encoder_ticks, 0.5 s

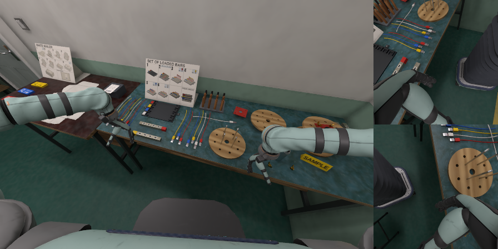R joints 66 78 -92 126 102 -80 67, 264 -280 135, -67 -22 -71, 67 24 -70, 81, tips 12 -10 103, 20 89 104, 6 89 105. L joints 67 78 -80 103 129 -84 22, 360 310 190, -61 20 -77, -54 60 59, 81, tips 13 10 103, 20 -89 104, 6 -89 105. Torso joints 383. Base. Head 3 49. Camera 80 4 661, 65 3 -76, 5 -100 0
2799,2931,1006,3481,3213,1137,2808,81,12,-10,103,20,89,104,6,89,105,2808,2934,1138,3225,3520,1092,2297,81,13,10,103,20,-89,104,6,-89,105,383,0,0,2048,2082,2601

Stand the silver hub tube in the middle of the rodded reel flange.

2735,3087,1054,3453,3077,1315,2882,53,13,6,104,20,74,106,5,73,105,2808,2934,1138,3225,3520,1092,2296,81,13,10,103,20,-89,104,6,-89,105,383,0,0,2048,2081,2601
